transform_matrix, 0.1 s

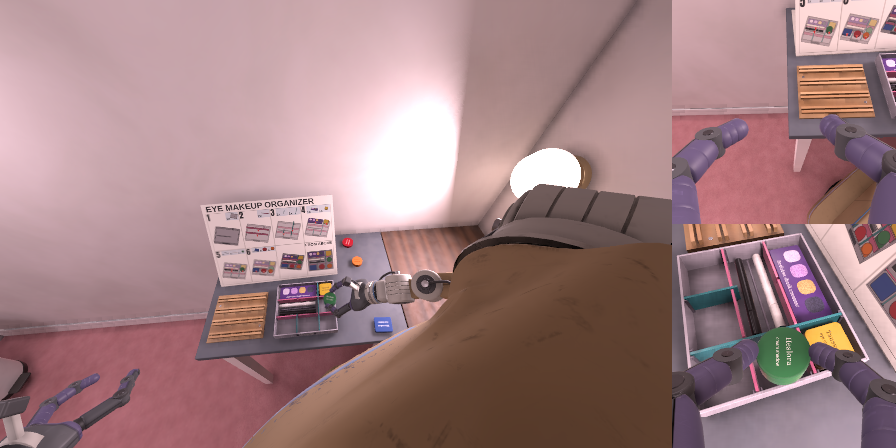R 304 -238 74, 63 43 -65, 57 -82 0, 35, tips 0 -27 146, 0 26 146. L 390 215 260, 62 -44 -64, -58 -82 0, 52, tips 0 34 146, 0 -34 146. Base. Head -41 48. Camera 72 -52 754, 50 -44 -74, -66 -75 0
right matrix: 0.531 0.569 0.628 0.304 0.368 -0.822 0.433 -0.238 0.763 0.001 -0.646 0.074; gripper: 0.035; thumb: 0.000 -0.027 0.146; index: 0.000 0.026 0.146
left matrix: 0.525 -0.579 0.624 0.390 -0.373 -0.815 -0.443 0.215 0.765 0.000 -0.644 0.260; gripper: 0.052; thumb: 0.000 0.034 0.146; index: 0.000 -0.034 0.146
base: 0.000 0.000 0.000
head: -0.723 0.838

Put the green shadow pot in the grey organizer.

right matrix: 0.532 0.567 0.629 0.311 0.367 -0.824 0.432 -0.227 0.763 0.001 -0.646 0.072; gripper: 0.021; thumb: 0.000 -0.017 0.143; index: 0.000 0.012 0.143
left thumb: 0.000 0.035 0.146
